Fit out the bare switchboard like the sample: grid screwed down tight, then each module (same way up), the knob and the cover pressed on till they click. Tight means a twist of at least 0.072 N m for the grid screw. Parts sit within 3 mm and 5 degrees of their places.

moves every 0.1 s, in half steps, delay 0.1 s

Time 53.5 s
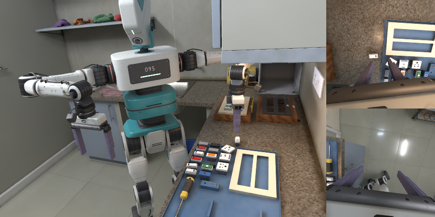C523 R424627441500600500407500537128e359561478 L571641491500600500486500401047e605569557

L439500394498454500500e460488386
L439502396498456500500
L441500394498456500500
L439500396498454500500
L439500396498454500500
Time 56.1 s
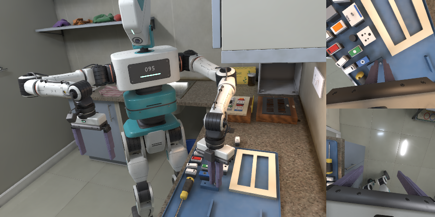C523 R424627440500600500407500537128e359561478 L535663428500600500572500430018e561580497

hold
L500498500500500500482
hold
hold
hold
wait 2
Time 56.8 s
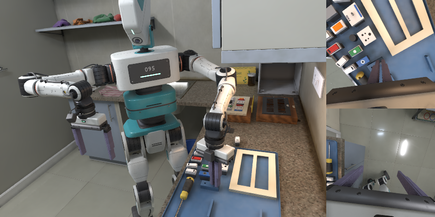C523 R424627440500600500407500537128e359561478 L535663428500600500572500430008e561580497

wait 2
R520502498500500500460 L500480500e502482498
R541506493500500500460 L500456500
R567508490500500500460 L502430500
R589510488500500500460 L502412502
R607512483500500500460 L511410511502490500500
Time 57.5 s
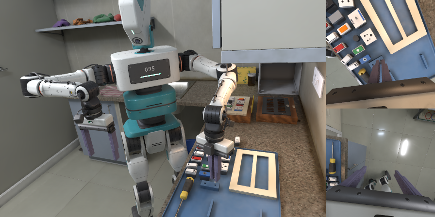C523 R433628439500600500407500537096e365560473 L535654428500600499571499430008e563575497

R617514482500500500468e602492446 L521424526502476500500e535458522
R623514482e609492453 L542454547500454502500e561466539
R623514484e612500463 L559484570502436502500e579480555
R623516484e614508473 L566498579502428502500e582490565
R622516480498502498500e617510482 L566502579502426502500e574494568
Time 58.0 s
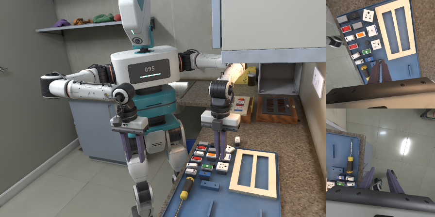C523 R465632435499600501407499537046e394559459 L544637438500600499590500457008e576565506

R620516480e620514492 L568502579502426502500e569496574
R618514480e623518502 L568502579502426500500e559498574
R615516482e622520514 L568502579502426500500e553498576
R603520482e611522523 L566500579502426502500
R565536488 L565500577502426502500
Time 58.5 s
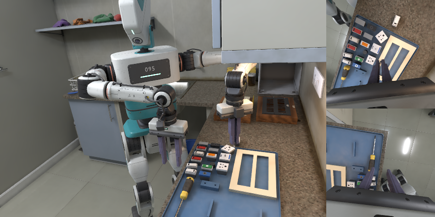C523 R498636430499600501407499537046e429563458 L562637460500600499596500527008e595563528

R529550493 L565500577502426500500
R509558493 L565500577502426500500
R502560496 L565500577502426500500
R500552500500500500500 L568502579502426502500
R498538498 L567500577502426502500
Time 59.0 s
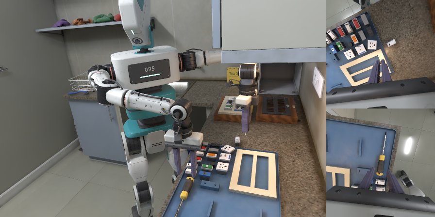C523 R508650429500600500407500537046e441572461 L580637482500600499555501584008e604566554

R500520500 L565500577502426500500
L565500577502428498500
L565500577502428500500
R498498498 L565500577502426500500
L567500577502426500500
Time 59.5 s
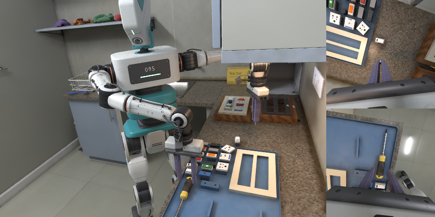C523 R508655429500600500407500537046e442575462 L599637504499600500486500599008e605571579

L567500577502426500500
L565500577500428500500e477520563
Re500494500 L565500577500428498500e475524559
L567500577502426498500
L567500577502426500500
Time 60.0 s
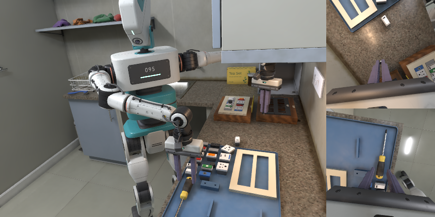C523 R508655428500600500407500537046e442574462 L619637528500600499420500560008e598577601

L567502577502428500500
L567500577502428500500
L565500577500428498500e483514526
L563502573500430498500e484516522
L549516557502446498500
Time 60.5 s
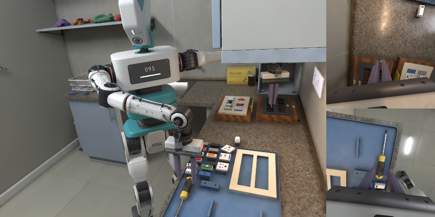C523 R508655428500600500407500537046e442575462 L638637549499600499400499493008e593580610

L532530536502464500500
L516542518502482498500
L505548505
L500544500
L500536498
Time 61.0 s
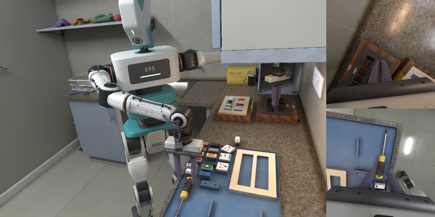C523 R508655428500600500407500537046e442575462 L644646557500600501405500469008e592580611

L500520498
L500506500498500500500
hold
hold
hold
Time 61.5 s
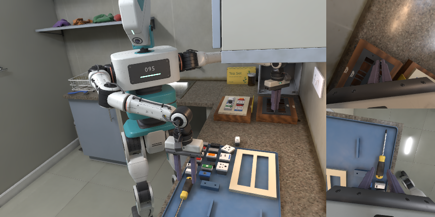C523 R508655428500600500407500537046e442575462 L644651557500600500405500469008e592580611

L500500498
L502504498
L504508500
L502508500
L500510500
L500510500
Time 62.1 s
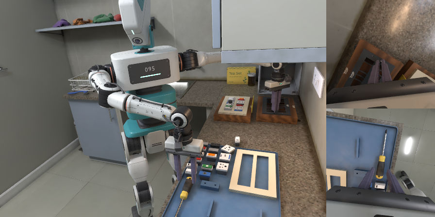C523 R508655428500600500407500537046e442575462 L644652556500600500405500469008e592580610

L500500500
hold
hold
hold
hold
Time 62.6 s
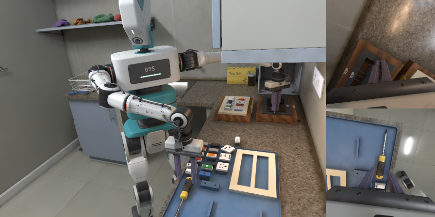C523 R508655428500600500407500537046e442575462 L644653556500600500405500470008e592580610

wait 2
L500502500
L500504500
L500508500
L500510500
L500510500
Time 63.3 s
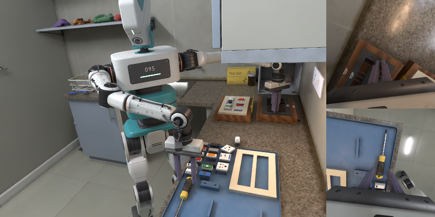C523 R508655428500600500407500537046e442575462 L644653556500600500405500470008e592580610

L500510500
L500510500
L500510500
L500512500
L500510500
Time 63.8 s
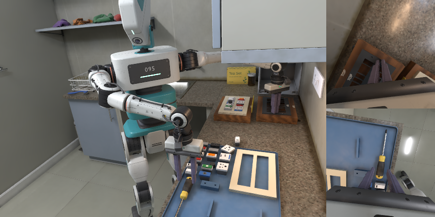C523 R508655428500600500407500537046e442575462 L644656556500600500405500470008e592580610

L500500500
hold
hold
hold
hold
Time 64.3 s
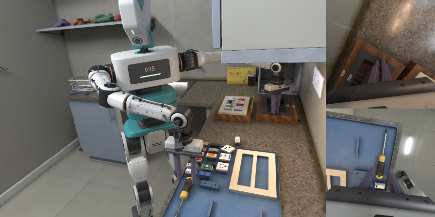C523 R508655428500600500407500537046e442575462 L644657556500600500405500469008e592580610

hold
R500514500 L500500500500548500500
R500528500 L500502500500594500500
R500536502500498500500 L500502500500608500500e502500498
R500536502 L500502502500610500500
R500532502 L500502502500610500500
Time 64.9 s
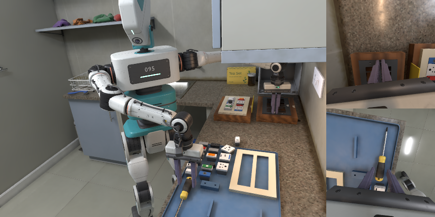C523 R508661429500600500407500537046e442578462 L644657556500600500407500536008e592579610

R500524500 L500502502502610500500e500498500
R500516500 L500502502502610500500
R502508500500500500460 L500502502500610500500
R502504500500500500460 L500502502500610500500e498500502
R500502500500500500460 L500502502500610500500
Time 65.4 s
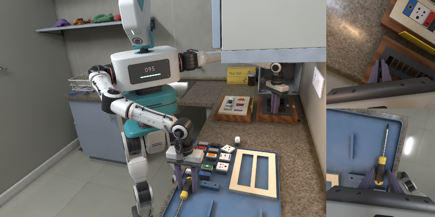C523 R508666429500600500407500537035e443581463 L644657557500600500496500600008e592578610

R500500500500500500465 L500502502500610500500
L500502502500610498500e498502502
L502502502500610498500
L502502502500610500500
L502502502500610500500e502498498
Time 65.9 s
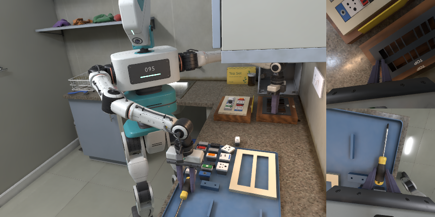C523 R508666429500600500407500537033e443581463 L644657557500600500579500561008e592578610

L502502502500610500500
L502502502500610498500e500502500
L502502502500610498500
L502502502500610498500
L502502502502610498500e502500498
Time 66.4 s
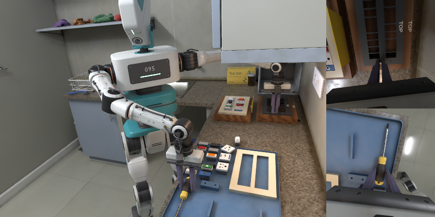C523 R508666429500600500407500537033e443581463 L644657557500600499592500461008e592577610

L502502500502610498500
L502502500500610500500
L502502500500610500500e502500498
L502502500500610500500
L502502500500610500500
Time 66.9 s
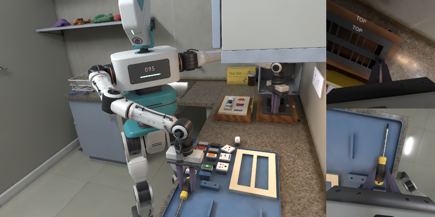C523 R508666429500600500407500537033e443581463 L644657557500600500511500401008e593577610

L502502500500602498500e498500502
L500502500500564498500
L502502502500522500500
hold
hold
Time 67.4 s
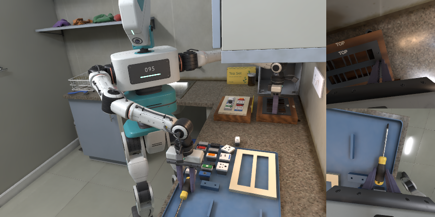C523 R508666429500600500407500537033e443581463 L644657556500600500452500412008e593576610

R500482500 L502502502500498500510
R500460500 L502498502
R502438500 L502482502
R500422502500502500500e487450493 L500456500
R495412509501508494500 L496424496500496500500e495502507
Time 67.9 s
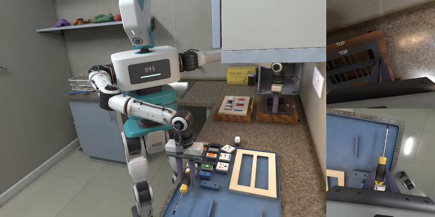C523 R508656429500600500407500537033e442577462 L644655557499600500452500412017e593576610

R492414519505516487500 L482412488500492502500
R488424536510528479500 L452422467499476508500
R486432552517540470500 L419440445497462512532
R481440563522548465500e382486486 L398456434500452516500
R480446567526550465500e379492496 L389468428500446520500e514502480
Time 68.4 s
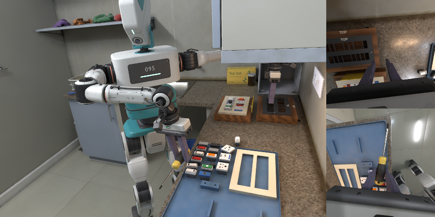C523 R505635438520598506421513560033e423566457 L631634548494600498473496404049e592576610

R482448567530548464500e382504506 L388474425501444522500e517506474
R482448567534546466500 L386474425503446522500
R481448563537544470500 L384470423505446524500
R481452559535538472500 L384472425507446523500
R485464544528528479500 L386474425509446525500
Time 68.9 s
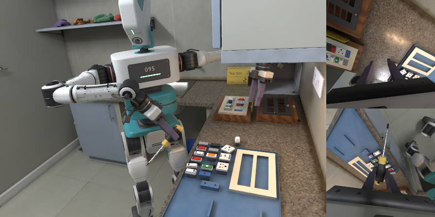C523 R499620456554582516460509591033e391567459 L600626527477597493525499403050e596575604

R491476529520518486500 L386472423511446525500
R498488514511508493500 L386472423513448525500
L386472423513448527500
L384472423515448526500
L384470425517450526500
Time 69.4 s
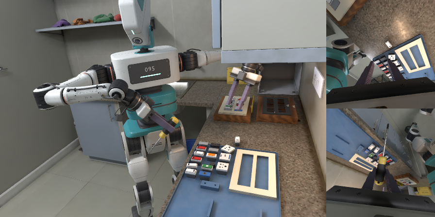C523 R498615462564575519472500596033e380570463 L569619506461591489567520428050e603571589

L384470425519452528500
L386470423519452528500e507480419
L386470423521452528500e502474415
L386470423523452527500
L386470423526454529500
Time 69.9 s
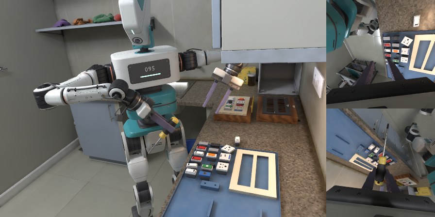C523 R498616462564575519472500596033e380570463 L535610483445582485582551476050e605565560

L390470424526456529500
L399472431525460527500e478482416
L412476440523466523500e475482426
L436482453516474518500e480488448
L458488469510484513500e486494467
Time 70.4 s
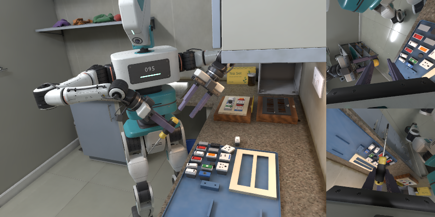C523 R498616462564575519472500596033e380570463 L511603468434573482572568514050e601561541

L480494484503492506500e494498487
L493498495500496502500e498496496
hold
hold
hold
L487516495
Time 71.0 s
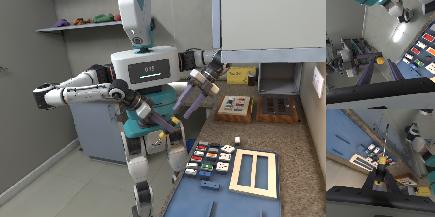C523 R498616462564575519472500596033e380570463 L507602465432571481568571520050e599560537

L473532491
L458544487
L450550486
L448554486
L450550486
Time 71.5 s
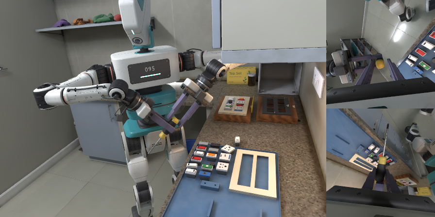C523 R498616462564575519472500596033e380570463 L498611462432571481568571520050e596562530

L460540489
L473528491e485504478
L485516496e490498487
L494506497e498498496
L498502500
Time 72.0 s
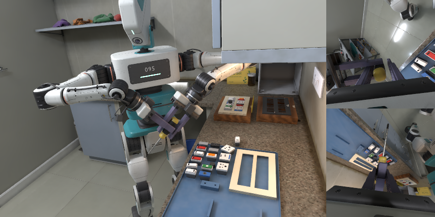C523 R498616462564575519472500596033e380570463 L489621459432571481568571520050e591564522

hold
hold
L500500500498500502460
L500500500498500502460
L500500500500500500460
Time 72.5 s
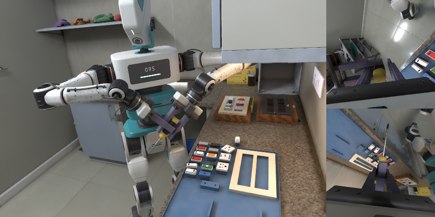C523 R498616462564575519472500596033e380570463 L489622459432570480567571519046e591565522

L500500500502500498465
hold
L502502500500500500500
hold
hold
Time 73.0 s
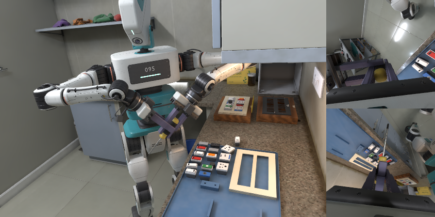C523 R498616462564574519472500596033e380570463 L488621459432570480567571519029e591565522

hold
hold
R498498500500500502513
hold
hold
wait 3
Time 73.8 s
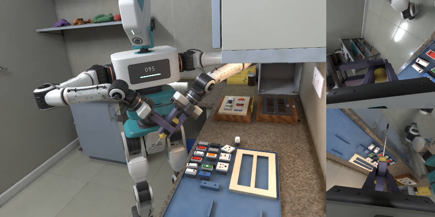C523 R498616462564575519472500596035e381570463 L488621459431570480567571519029e591565522

R498498500500500500500
hold
R496496498
R487486495e491486505
R475472493
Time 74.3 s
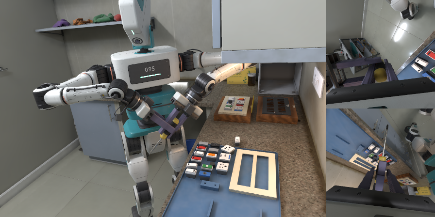C523 R496614461564575519472500596046e379569463 L489621459432570480568571519029e591565522

R463458490
R458450489 L502490500
R458452489 L504472502502498500500
R467460490 L527468509510490499500
R477472493 L565482521524476499500
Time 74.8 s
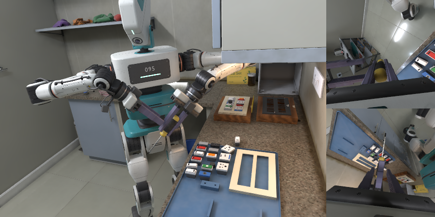C523 R486603458564575519472500596046e373566467 L490618459432571480568570522029e591564522

R488484497 L598494531536464500500e538482568
R496492500 L617500539544456497500
L626502542546452497500
L628504541544450495500
L628504543544448495500
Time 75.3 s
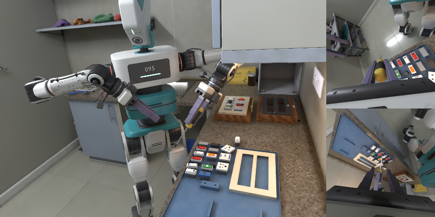C523 R484600458564575519472500596046e371565468 L519616469441579482550553569029e600560541

L626504546542444495500e518498581
L625504552541442493500
R500500500 L621504556539442493500
L620504560539442493500
L619504567537440492500
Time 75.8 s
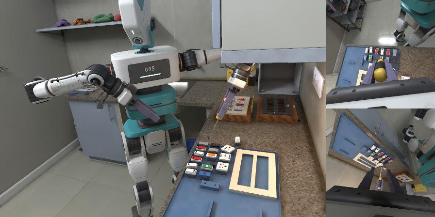C523 R484600458564575519472500596046e371565468 L553617483453587486504518598029e605562563

L617502571535438490500
L614502577533436490500
L610502582531436490500
L607502584529434489500
L605502586529434489500
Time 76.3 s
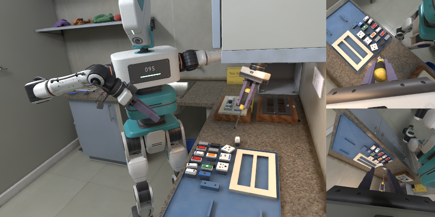C523 R484600458564575519472500596046e371565468 L584618505467594490446491584029e604570583

L605502588527434489500e482536550
L605502588523432487500e483536544
L605502588521432487500
L603502591521432487500e483506540
L603500589518430486500e483488540
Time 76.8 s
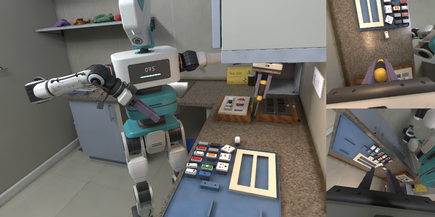C523 R484600458564575519472500596046e371565468 L613618529482598494406484531029e599579597

L605500588516430484500e483476540
L605500588512432484500e482468538
L594502580510440485500e485468530
L576508564506450485500e488474521
L551516540505466489500e494486515
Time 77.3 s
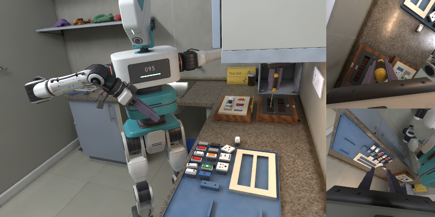C523 R484600458564575519472500596046e371565468 L639619553496600499405496469029e594573607

L526524519503484494500
L511522507
L502510502
hold
hold
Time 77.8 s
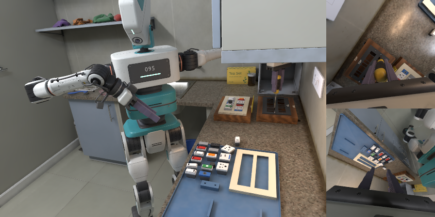C523 R484600458564575519472500596046e371565468 L644623557500600500409500458029e593571610

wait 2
L502508498
L504518496
L502520498
L500516500500508498500
L500508500500548498500
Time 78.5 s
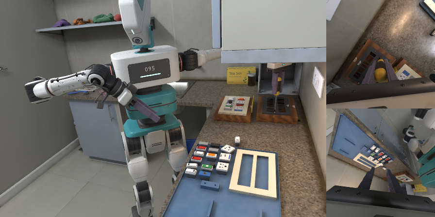C523 R484600458564575519472500596046e371565468 L644627556500600500409500458029e593571609

L500508498500592500500
L500508498500612500500e500502502
L500508498498616500500e498506502
L500508500498616500500e498504502
L500506500500614500500e500500502
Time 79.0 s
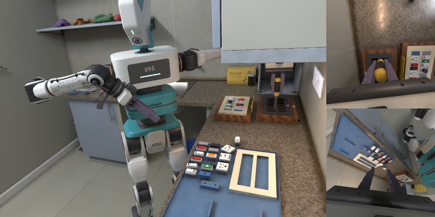C523 R484600458564575519472500596046e371565468 L644627556501600500407501537029e593571610

L500506500500614500500
L500506500498616500500
L500506500498616500500e498502504
L500506500500616500500
L502506498500616498500
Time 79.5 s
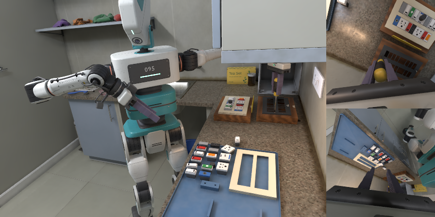C523 R484600458564575519472500596046e371565468 L644627556500600499490501600029e592571611

L502506500498614500500e500502502
L502506500498614500500
L502506500498616498500
L502506500498616498500e500502502
L502506498498616500500
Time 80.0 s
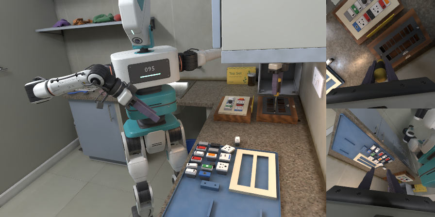C523 R484600458564575519472500596046e371565468 L644627557499600499584501554029e593571610

L502506498498616500500
L502506498498616500500e502502500
L502506498498616500500
L502506498498616500500
L502506498498616500500e498504504
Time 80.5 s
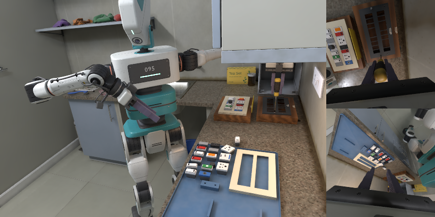C523 R484600458564575519472500596046e371565468 L644627557499600501586502449029e593571609

L502506498498616500500
L502506498498616500500
L502506498498614500500
L502506498498614500500e500504502
L502504498498608500500
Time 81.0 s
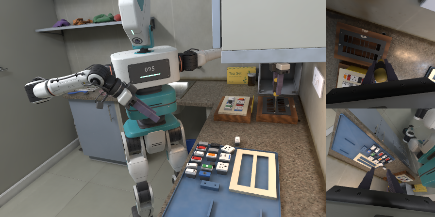C523 R484600458564575519472500596046e371565468 L644627557500600501494501400029e593570609

L500504498498568500500
hold
L500504498500504500500
hold
hold
